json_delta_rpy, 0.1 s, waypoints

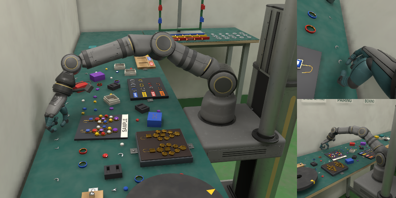R 646 121 22, -1 0 -100, 61 79 0, 10, tips 14 24 90, 15 55 92, 6 37 62. Base. Camera 447 901 504, -11 -89 -45, -99 12 0

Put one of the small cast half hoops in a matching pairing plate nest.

{"arm": {"position": {"x": 11.2, "y": 22.4, "z": -9.7}, "rotation": {"roll": -0.1, "pitch": -0.5, "yaw": 2.4}, "thumb": {"thumb_x": 0.0, "thumb_y": 0.7, "thumb_z": 0.0}, "index": {"index_x": -0.4, "index_y": -0.6, "index_z": -0.9}, "middle": {"middle_x": 0.0, "middle_y": 0.1, "middle_z": 0.0}}, "base": {"forward": 0.3, "left": 0.6, "turn_left": 0.0}}
